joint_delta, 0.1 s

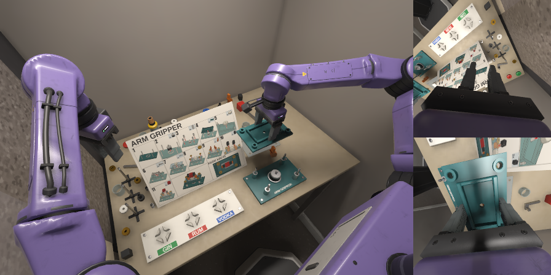R joints 131 47 62 107 84 104 -59, 471 -192 222, 1 0 -100, 98 -20 1, 72. L joints 133 27 55 51 -5 -132 9, 591 281 371, 0 -1 -100, 83 55 0, 29. Torso joints 749. Base. Camera 208 233 747, 54 -35 -77, -60 -80 -7

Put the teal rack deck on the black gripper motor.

R484561490631476449596490 L501502500503498502500500 B500500500
